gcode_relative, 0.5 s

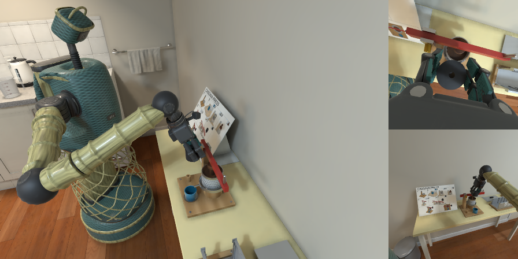R 840 -174 246, 31 27 -91, 63 -78 -2, 55. Camera 1162 -769 767, -41 74 -53, 89 45 -4

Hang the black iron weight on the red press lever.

G91 G1 X82.6 Y-71.4 Z28.2 A-0.3 B-0.1 C-0.3 S30.3
